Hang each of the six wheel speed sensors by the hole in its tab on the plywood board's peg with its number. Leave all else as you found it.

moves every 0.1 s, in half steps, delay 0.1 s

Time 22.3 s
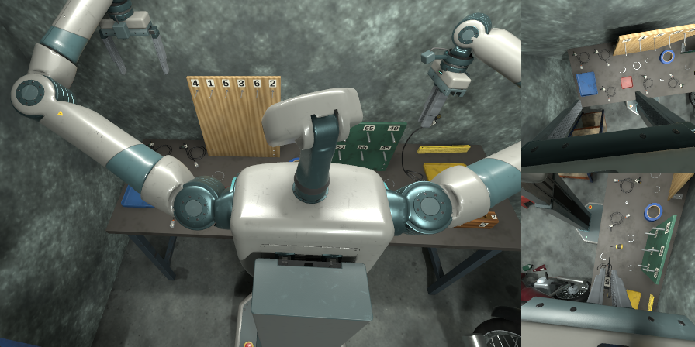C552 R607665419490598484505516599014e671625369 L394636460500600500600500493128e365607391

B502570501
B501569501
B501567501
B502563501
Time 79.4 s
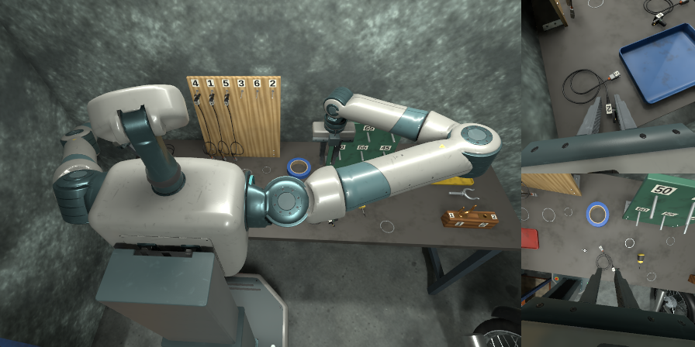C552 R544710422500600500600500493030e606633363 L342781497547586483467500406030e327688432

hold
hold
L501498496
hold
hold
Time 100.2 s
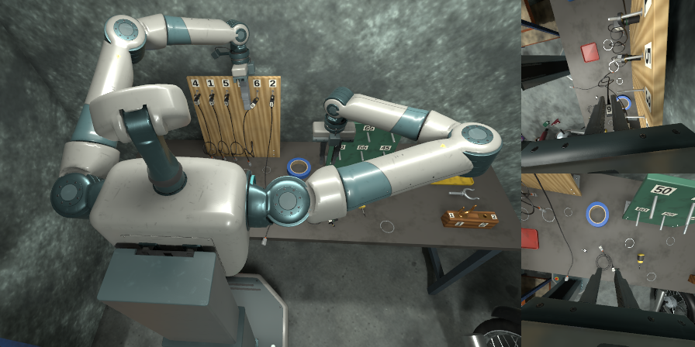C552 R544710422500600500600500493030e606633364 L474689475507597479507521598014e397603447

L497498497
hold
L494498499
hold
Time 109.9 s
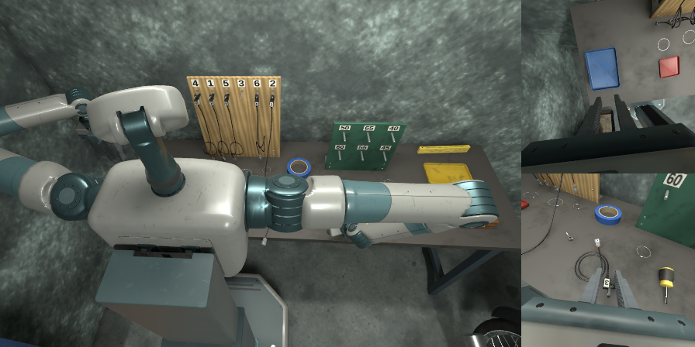C552 R552777406481571568596500526030e608657343 L351710435500600500600500493030e282633386

R497522503
hold
hold
hold
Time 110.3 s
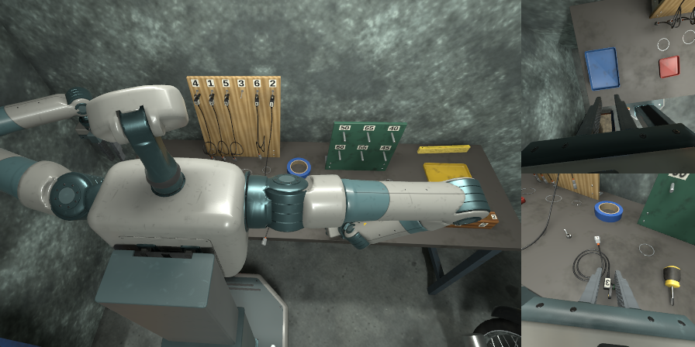C552 R552780407481571568596500526030e607661348 L351710435500600500600500493030e282633386

R500498498500500500470
hold
hold
hold
hold
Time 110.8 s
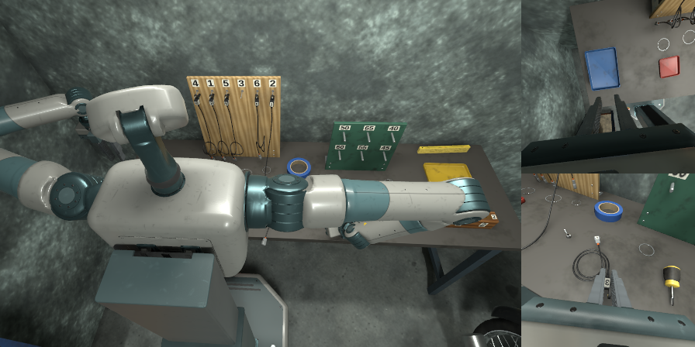C552 R552780407481571568596500526014e607661347 L351710435500600500600500493030e282633386

hold
R500476498
R501454502498502500500
R503444511492506500500
R502446523485508500500
R500450531482512499500
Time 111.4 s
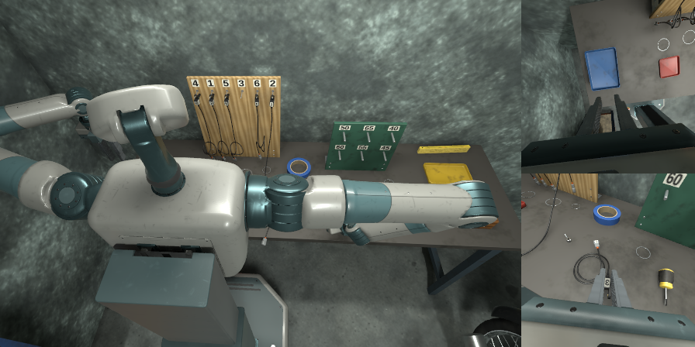C552 R552775407483572567597500525014e608656342 L351710435500600500600500493030e282633386

R500456533477512500500
R499464535477514502500
R499468535474514504500
R497470534474514504500
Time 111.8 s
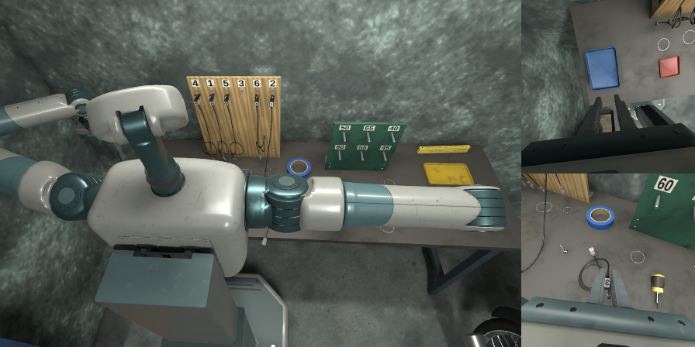C552 R553767414487580558598503517014e608652337 L351710435500600500600500493030e282633386

R497462534472514503500
R495454536472512503500
R493442535472508505500
R487424534472498505500 L499498498
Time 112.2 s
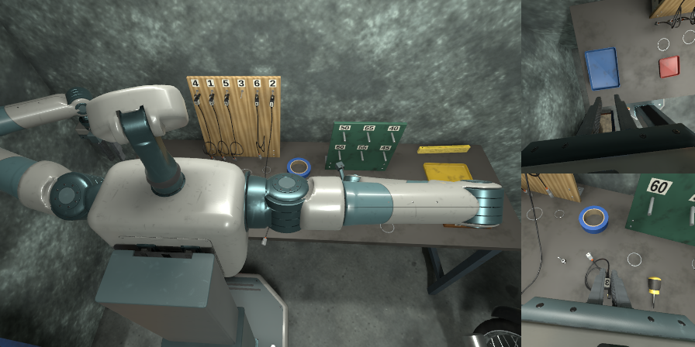C552 R552760421490589545599507508014e609652341 L351710435500600500600500493030e282633386

R482402530472488505500
R476378523474474504500
R471362515477464502500
R470354511479458503500
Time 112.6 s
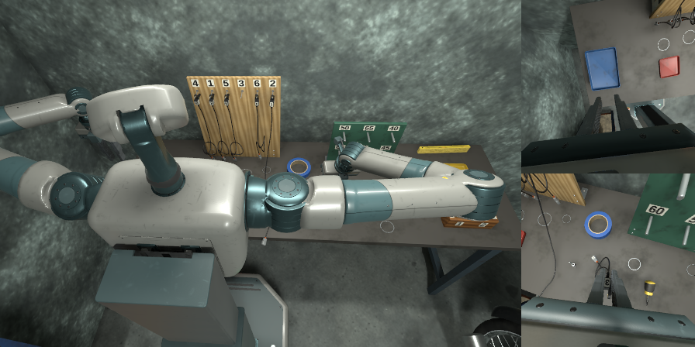C552 R549740427485595527598511514014e609648346 L351710435500600500600500493030e282633386

R470352511479456501500
R472352512480456499500
R472350512480456497500e489454584 Le501502502
R472350512480454497500
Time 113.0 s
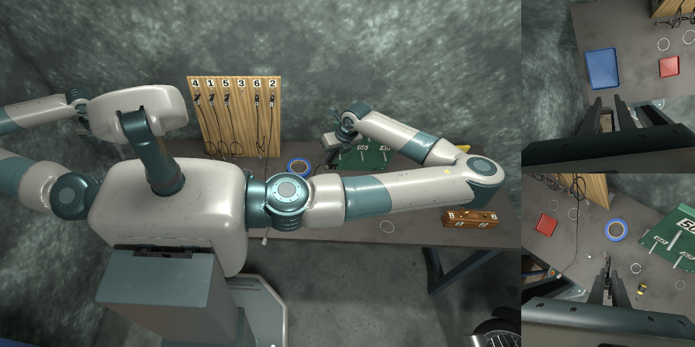C552 R544714430480598510591514539014e608643356 L351710435500600500600500493030e282633386

R468352512481454495500
R451360514481454493500
R431374520484452492500e452426630
R403398523485452492500e438422639
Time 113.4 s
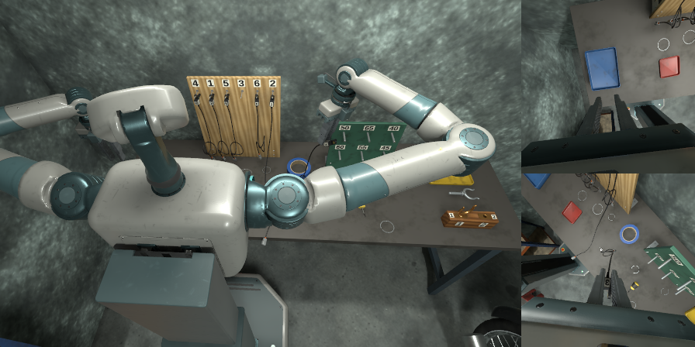C552 R537688432483598494577517562014e602632376 L351710435500600500600500493030e282633386

R382422526489454493500e422426643
R366450526493458494500e413438639
R357468526495462497500e404450634
R353480525497464497500e393458630
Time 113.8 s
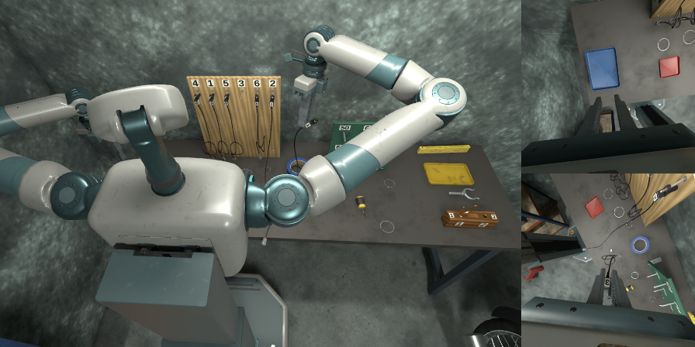C552 R519675436490598484559519578014e591621395 L351710435500600500600500493030e282633386

R353484525498466500500e385464621
R356492531498464500500e376472615
R358498538498464500500e367482609
R365512552499464498500e360496603
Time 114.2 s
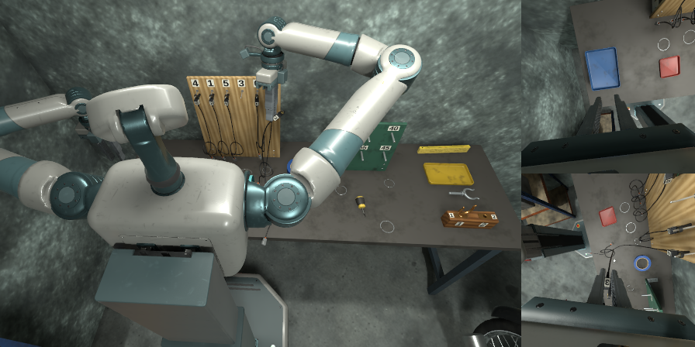C552 R492672441497598480540520589014e570614417 L350710435500600500600500493030e282633386

R374524565500464498500e358510594
R391538578500466498500e366522579
R411544583500470498500
R439546579500478498500
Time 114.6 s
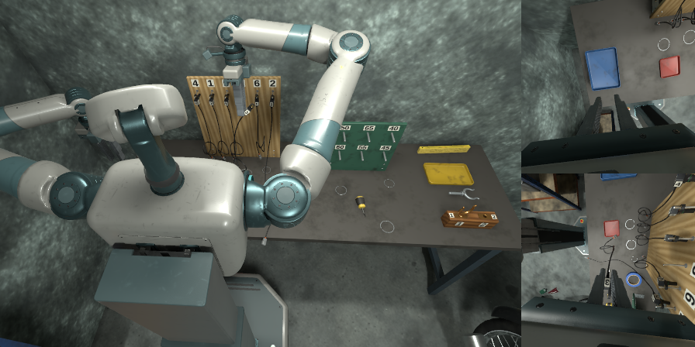C552 R466677454504597478517521596014e539616437 L350710435500600500600500493030e282634386

R463542573502486500500
R483540568504492501500
R495538567504496501500
R503534561
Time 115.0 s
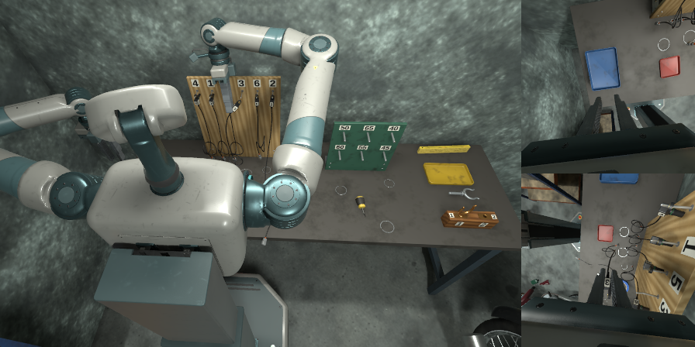C552 R458684466507597478508522597014e530620441 L350710435500600500600500493030e282634386

R508528551e474520512
R507518531502500499500e482510508
R505508514e489502503
hold
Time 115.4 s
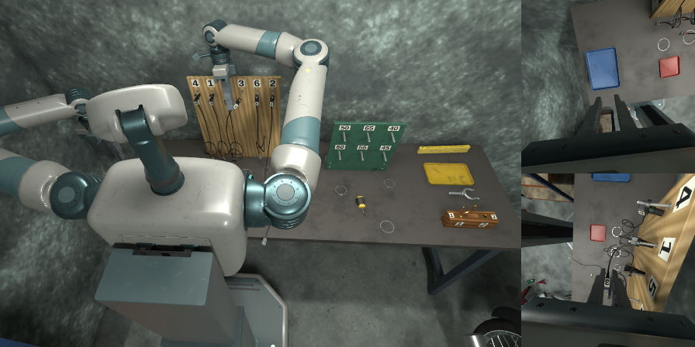C552 R458689476507597478507521597014e525624444 L350710435500600500600500493030e282633386

hold
hold
R505498497
hold
